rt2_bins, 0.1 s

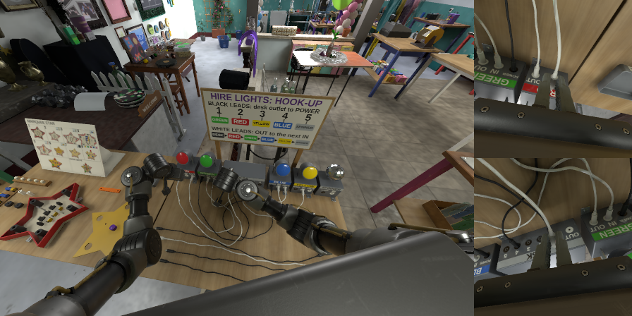R 523 -65 113, 42 -11 -90, 40 91 7, 10. L 617 174 113, 33 -11 -94, 29 96 -1, 10. Base. Camera 127 -16 768, 65 -14 -75, -21 -98 0

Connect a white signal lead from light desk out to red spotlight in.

0 133 133 118 126 133 131 254 132 127 117 128 128 125 254 128 128 128
